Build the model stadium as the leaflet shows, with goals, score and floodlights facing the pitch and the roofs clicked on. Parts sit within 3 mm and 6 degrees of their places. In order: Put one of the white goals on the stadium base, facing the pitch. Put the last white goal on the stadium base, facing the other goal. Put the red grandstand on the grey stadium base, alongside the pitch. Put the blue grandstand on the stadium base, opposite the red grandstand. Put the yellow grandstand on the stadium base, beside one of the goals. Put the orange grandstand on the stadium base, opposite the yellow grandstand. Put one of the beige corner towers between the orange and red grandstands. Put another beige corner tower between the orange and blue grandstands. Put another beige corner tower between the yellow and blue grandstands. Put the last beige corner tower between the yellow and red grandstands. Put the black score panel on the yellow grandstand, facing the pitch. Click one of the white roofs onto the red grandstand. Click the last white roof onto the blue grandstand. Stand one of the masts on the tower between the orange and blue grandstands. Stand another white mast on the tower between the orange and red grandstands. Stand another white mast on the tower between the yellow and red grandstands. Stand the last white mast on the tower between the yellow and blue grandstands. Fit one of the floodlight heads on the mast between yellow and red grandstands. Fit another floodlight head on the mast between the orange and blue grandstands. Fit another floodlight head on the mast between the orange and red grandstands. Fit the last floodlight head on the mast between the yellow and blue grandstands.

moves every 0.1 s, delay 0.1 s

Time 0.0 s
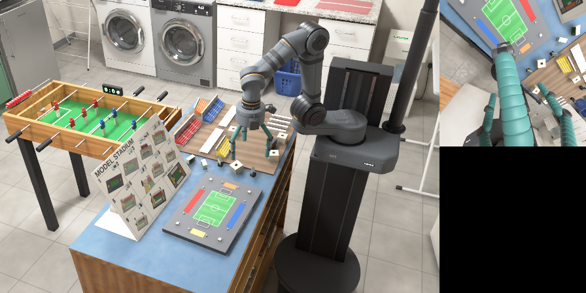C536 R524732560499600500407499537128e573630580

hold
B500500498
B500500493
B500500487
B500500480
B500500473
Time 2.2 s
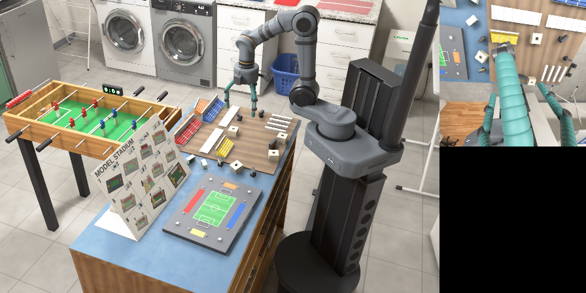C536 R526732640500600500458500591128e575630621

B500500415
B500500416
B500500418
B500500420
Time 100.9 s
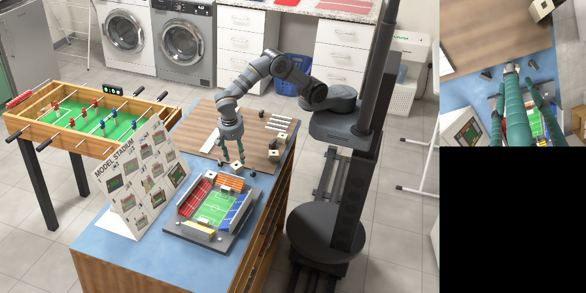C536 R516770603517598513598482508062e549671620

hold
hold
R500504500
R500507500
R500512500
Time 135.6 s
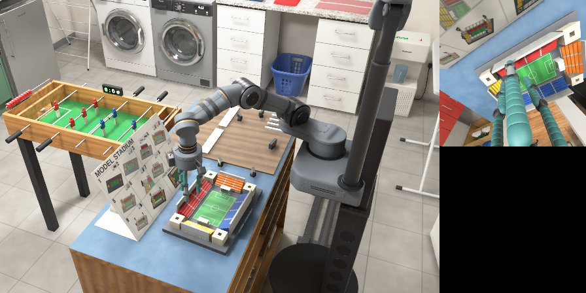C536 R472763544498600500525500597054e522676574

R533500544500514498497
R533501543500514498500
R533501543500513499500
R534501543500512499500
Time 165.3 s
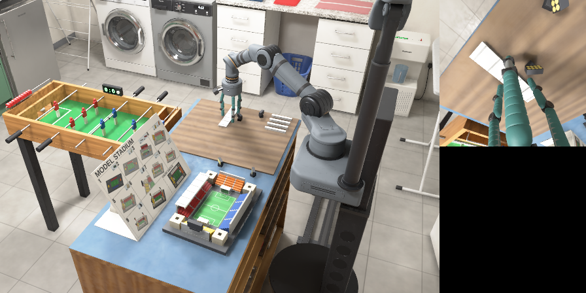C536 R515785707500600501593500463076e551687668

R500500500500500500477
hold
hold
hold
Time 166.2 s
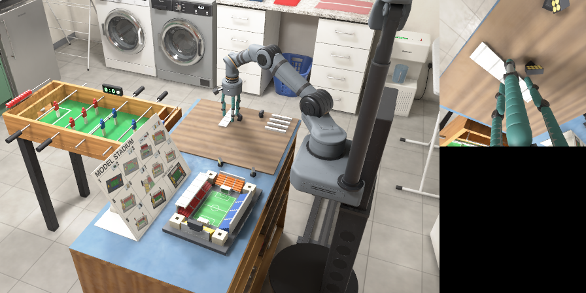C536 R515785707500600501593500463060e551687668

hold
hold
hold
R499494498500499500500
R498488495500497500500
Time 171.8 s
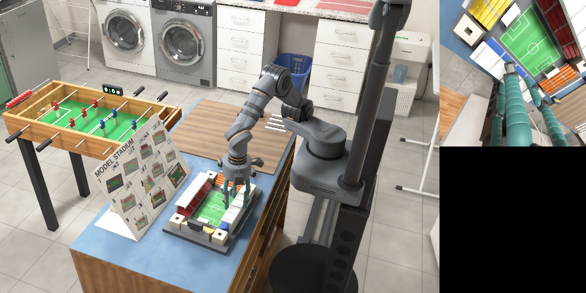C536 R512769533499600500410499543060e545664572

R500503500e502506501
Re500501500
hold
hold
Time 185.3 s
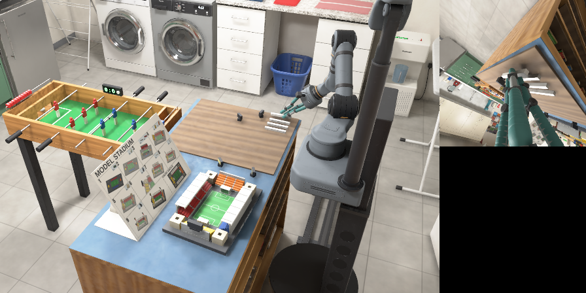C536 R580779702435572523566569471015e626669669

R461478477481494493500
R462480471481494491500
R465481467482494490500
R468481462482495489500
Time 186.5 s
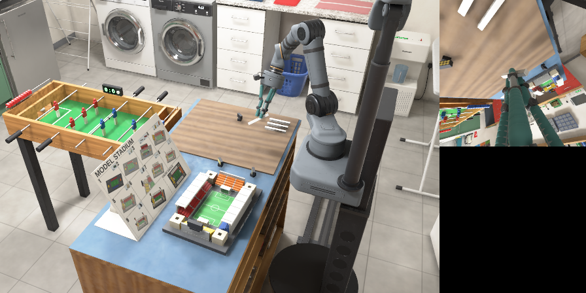C536 R546757663470588464589513457015e587653650

hold
R500500499
hold
hold
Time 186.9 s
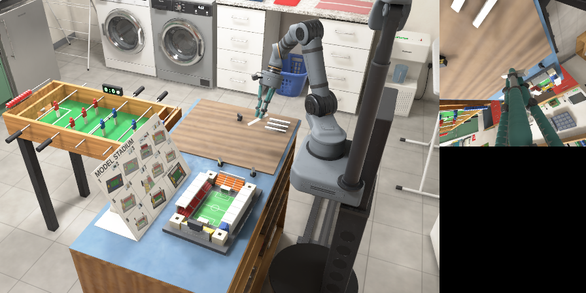C536 R546756661473588461590509458015e586653650

hold
B500502500
B500504500
B500506500
B500507500
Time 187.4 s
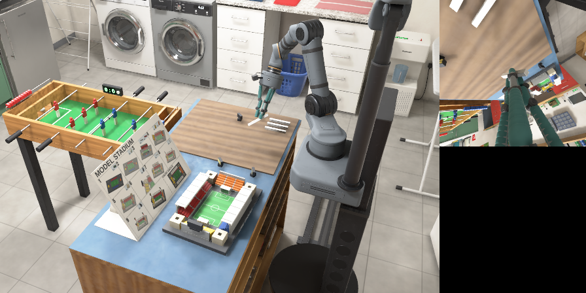C536 R545756661472588461590510458015e586653649

B500508500
B500509500
B500509500
B500510500
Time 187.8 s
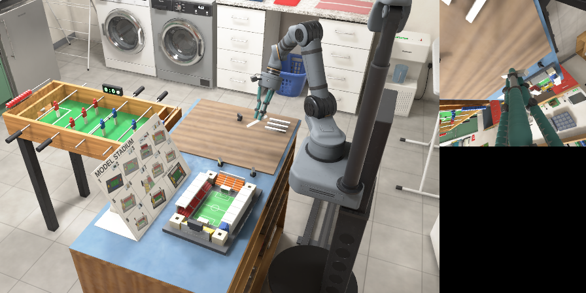C536 R544756658473588461590510458015e584653646

B499510500
B499510500
B500510500
B500510500
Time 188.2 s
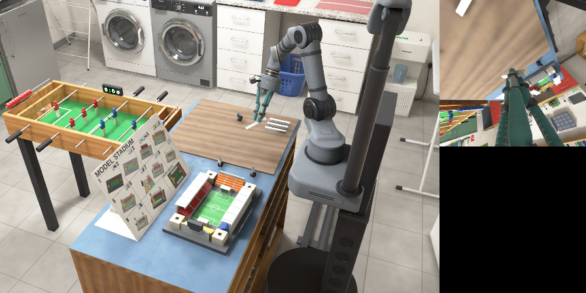C536 R543756654473588461590509458015e583653642

B500509500
B500507500
B500506500
B500504500
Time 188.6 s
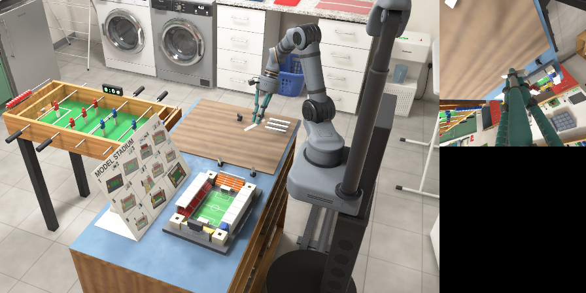C536 R541756650473588461590510458015e581653638

B500503500
hold
B500501500
B500502500
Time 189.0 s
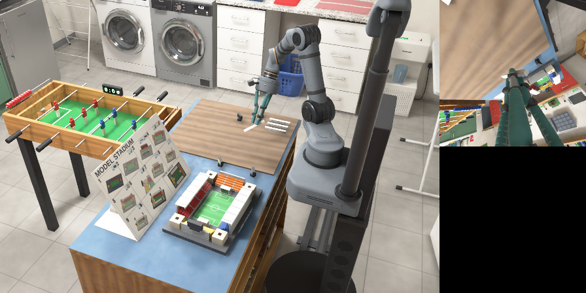C536 R540756649473588461590510458015e581653637

B500504500
B499506500
B499507500
B500508500
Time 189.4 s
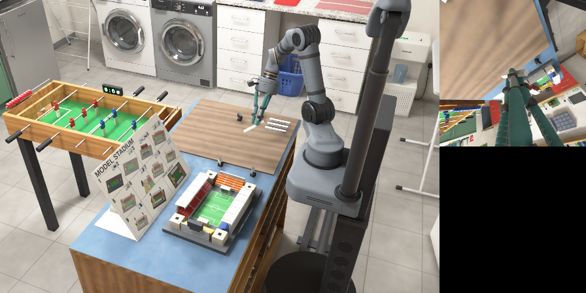C536 R540756647473588461590510458015e581653636

B500509500
B500510500
B500511500
B500510500
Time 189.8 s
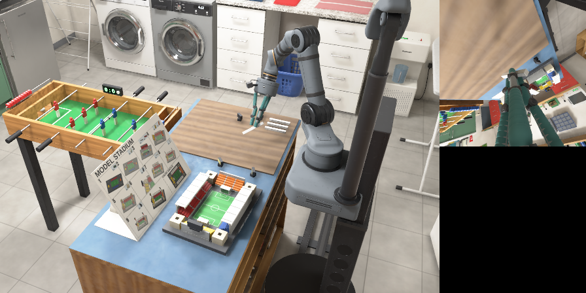C536 R539756644473588461590510458015e579653632

B500509500
B499509500
B499508500
B500506500
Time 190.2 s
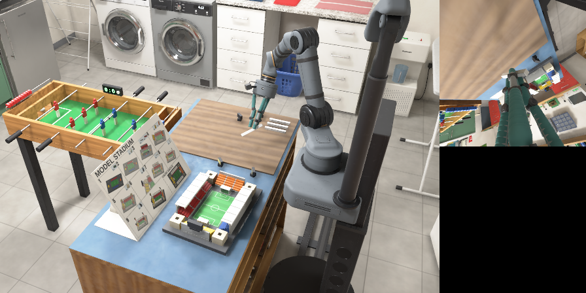C536 R537756640473588461590509458015e578653628

B500504500
B500503500
hold
hold
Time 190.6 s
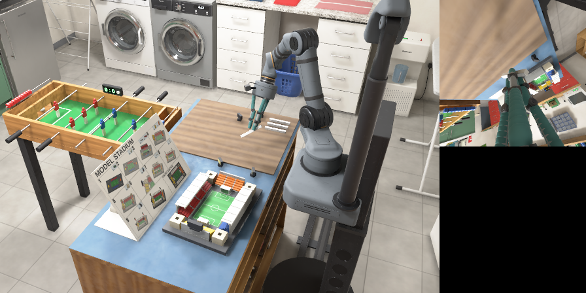C536 R536756638473588461590510458015e577653626

hold
hold
hold
hold
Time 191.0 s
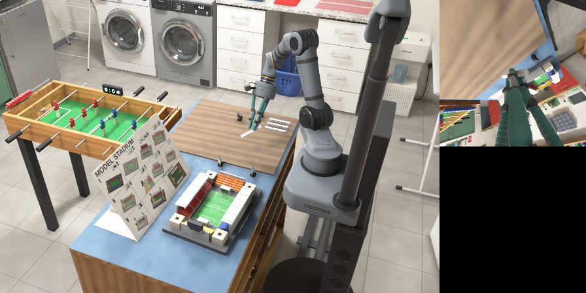C536 R536756638473588461590510458015e577653626

hold
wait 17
R498499493499499498500
R496499483497499495500
R493498470495498490500
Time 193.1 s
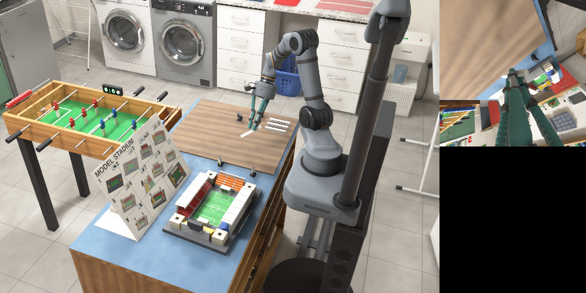C536 R536756637473588461590509458015e576653626

R492497460493497487500
R491498454493496484500
R491499451494495482500
R491499450495495481500
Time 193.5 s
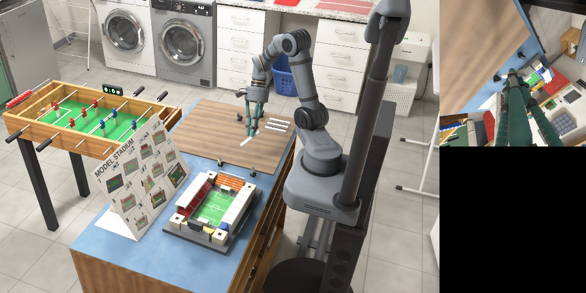C536 R533755621491587452592489461015e567652621

R491498449497495481500
R492499450499495481500
R493499451500495480500
R494499451502495479500
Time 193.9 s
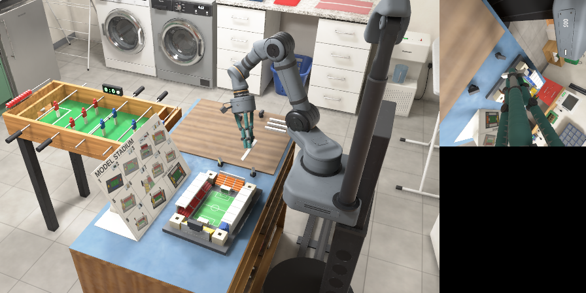C536 R529755600519584449587462469015e550653612

R494500451505494480500
R494501452508493481500
R495502454509494481500
R496504462508495485500
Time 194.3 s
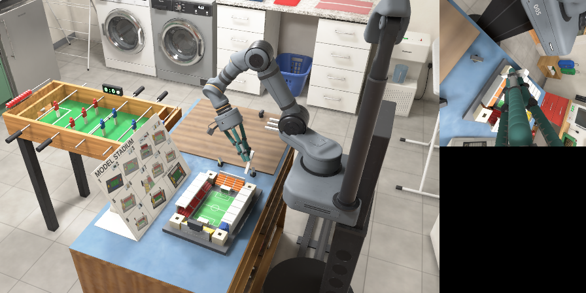C536 R526755579548577458574439472015e531656598

R497507472506496489500
R499507485504498494500
R500506494
R500504499
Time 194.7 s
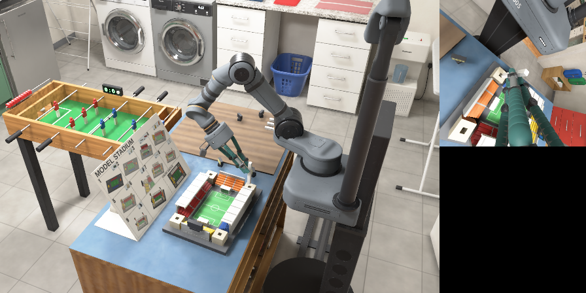C536 R524757566564571469564429470015e517661586

hold
hold
hold
hold
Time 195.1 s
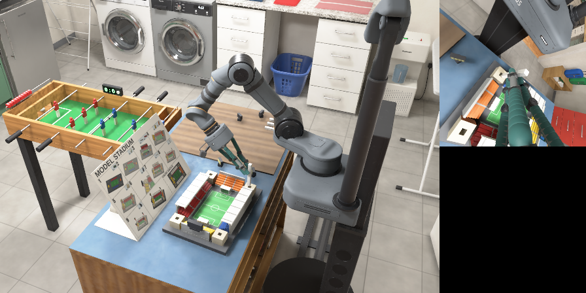C536 R524758566563571469564430470015e517662586

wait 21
R501502500
R502503501
R503504501
R502505501
R501505501
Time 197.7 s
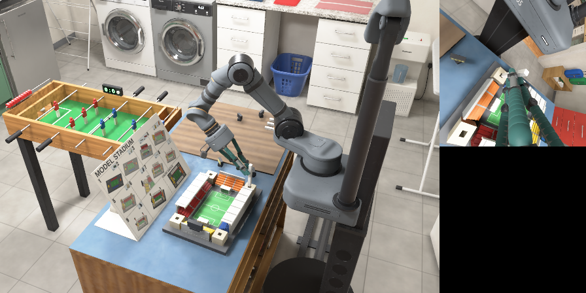C536 R525759566563571469564430470015e517662586

R500505500
R500505500
R500505500
R500505500
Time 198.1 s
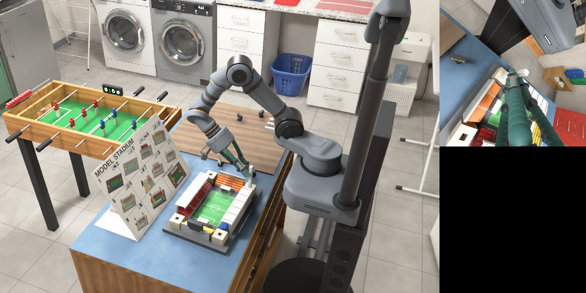C536 R525762566563571469564430470015e515663586

R500506500
R500506500
R500505500
R500505500
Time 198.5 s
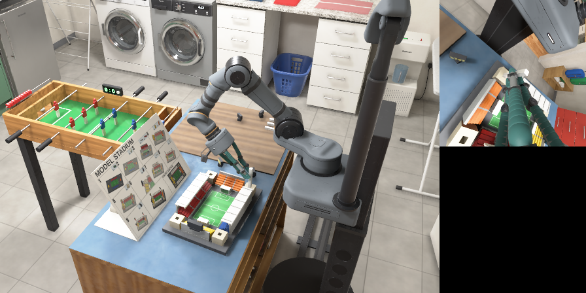C536 R525764566563571469564429470015e514665587

R500505500
R500505500
R500505500
R500505500
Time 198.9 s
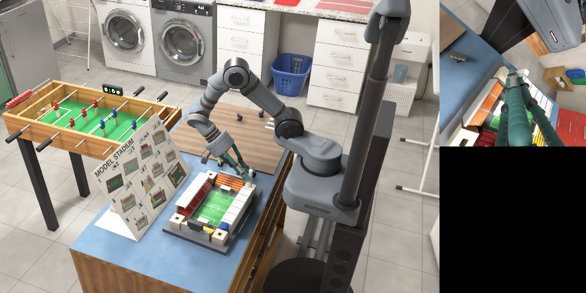C536 R525766566563571469564429470015e513666587

R500504500
hold
hold
R500500500500500500500
hold
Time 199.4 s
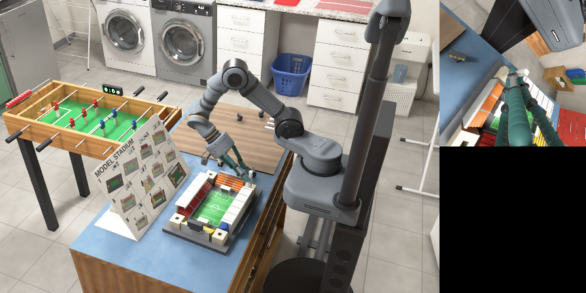C536 R525767566564571469564429470015e512667587

hold
hold
R500500500500500500514
R500500500500500500510
hold
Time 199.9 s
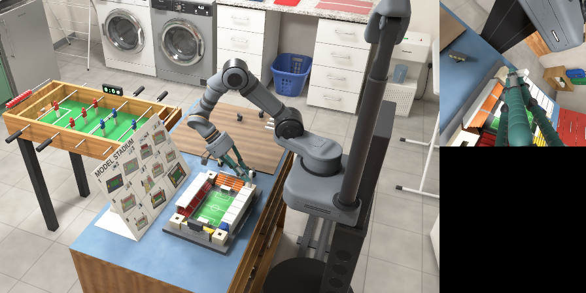C536 R525767566564571469564429470018e512667587

hold
hold
hold
R496497502
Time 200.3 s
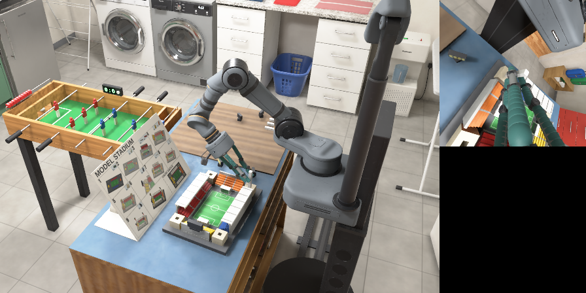C536 R525767566564571469564429470025e512667587

R491492505
R484484508
R480478511500500501500
R484479518498501504500
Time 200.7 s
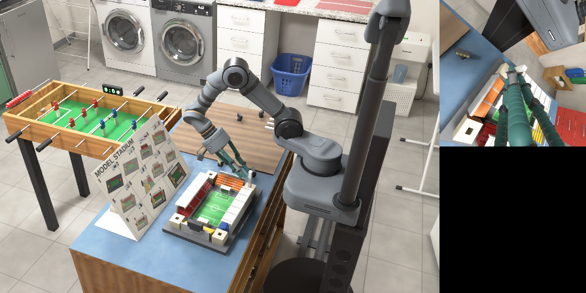C536 R522763568563571469564429470025e512666588

R492483527495503507500
R503490537492505512500
R512497544491506517500
R517501547492506520500
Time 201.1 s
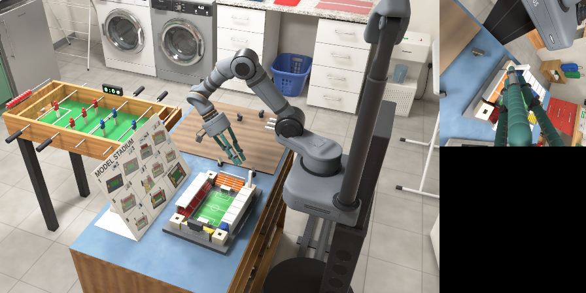C536 R519756581551576460572437472025e521661596

R519502549494506521500
R518504549496506521500
R519505549498506521500
R520505549500505521500
